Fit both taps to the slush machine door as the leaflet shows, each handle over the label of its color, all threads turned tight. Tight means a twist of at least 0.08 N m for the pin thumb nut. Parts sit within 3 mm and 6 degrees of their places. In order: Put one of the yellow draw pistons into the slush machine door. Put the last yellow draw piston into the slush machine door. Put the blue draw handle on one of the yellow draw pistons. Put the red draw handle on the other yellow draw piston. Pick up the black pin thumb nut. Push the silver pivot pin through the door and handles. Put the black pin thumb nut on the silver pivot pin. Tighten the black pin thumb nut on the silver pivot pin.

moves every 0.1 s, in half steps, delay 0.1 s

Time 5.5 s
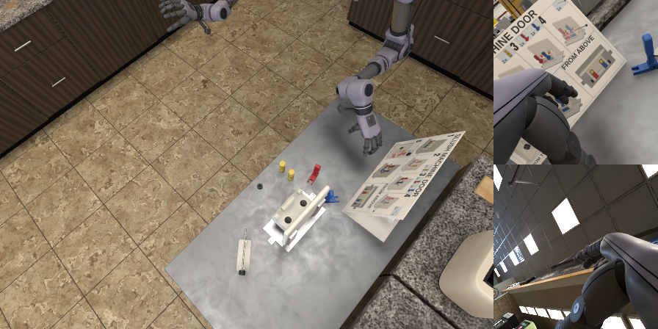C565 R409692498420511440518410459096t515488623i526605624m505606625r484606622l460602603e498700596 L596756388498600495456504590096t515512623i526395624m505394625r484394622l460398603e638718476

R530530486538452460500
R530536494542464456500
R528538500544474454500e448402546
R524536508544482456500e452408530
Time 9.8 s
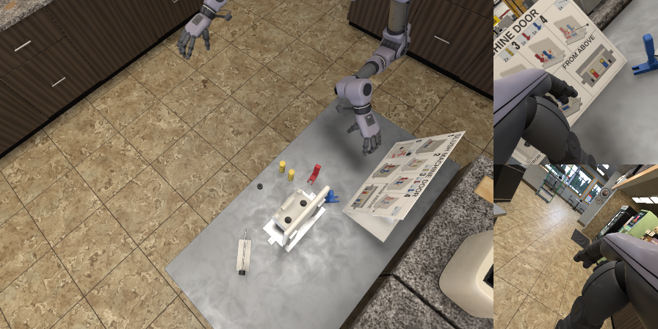C565 R434711477477594475436466432096t515488623i526605624m505606625r484606622l460602603e444611553 L595756389498600495454504589096t515512623i526395624m505394625r484394622l460398603e634718478

B519476525
B523472529
B525469532
B528465536
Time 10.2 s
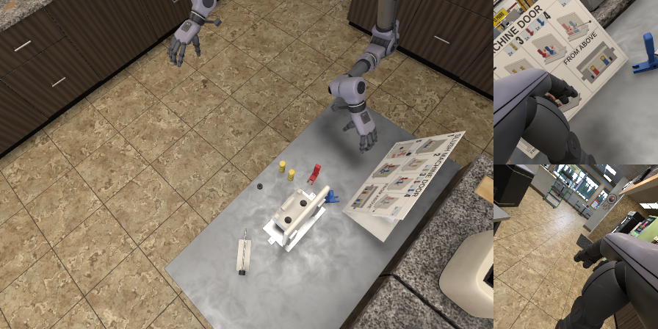C565 R422711466479594474442466426096t515488623i526605624m505606625r484606622l460602603e423611541 L590756392499600495446504584096t515512623i526395624m505394625r484394622l460398603e620718485

B531462539
B533460542
B535457545
B538454548
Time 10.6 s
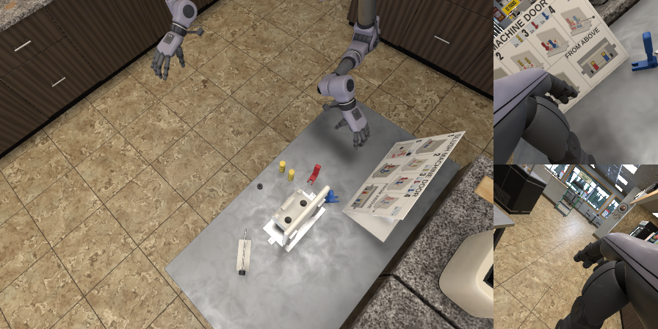C565 R410711451482594472450466420096t515488623i526605624m505606625r484606622l460602603e405611528 L585756396499600494438504578096t515512623i526395624m505394625r484394622l460398603e607718491

B540452551
B541451552
B543449554
B544447555
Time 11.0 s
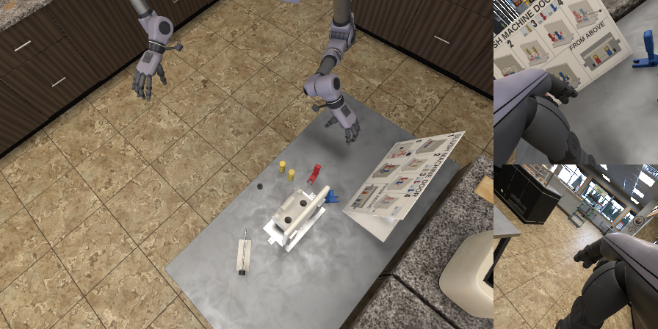C565 R394711428486594469463466414096t515488623i526605624m505606625r484606622l460602603e378610503 L576756400500600494426504568096t515512623i526395624m505394625r484394622l460398603e583718497

B545446556
B546445558
B547445559
B549443561
